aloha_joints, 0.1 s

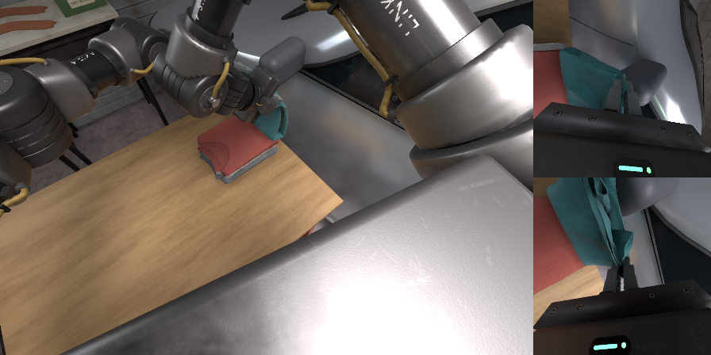R joints 120 -10 -145 111 -74 5 2, 523 -245 211, 32 -67 -67, 11 -67 73, 7. L joints 86 -9 -100 49 -27 19 -11, 659 -222 210, 17 -80 -58, 9 -57 82, 7. Torso joints 755. Base. Head -25 60. Camera 111 -29 634, 45 -21 -87, -42 -91 0
[1.508, -0.152, -1.742, 0.848, -0.470, 0.324, -0.188, 0.07, 2.088, -0.182, -2.523, 1.945, -1.298, 0.082, 0.030, 0.06, 0.755, 0.000, 0.000, 0.000, -0.438, 1.047]

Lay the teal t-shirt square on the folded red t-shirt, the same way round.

[1.529, -0.120, -1.747, 0.913, -0.513, 0.290, -0.169, 0.05, 2.085, -0.200, -2.499, 1.945, -1.298, 0.091, 0.046, 0.04, 0.755, 0.000, 0.000, 0.000, -0.437, 1.046]
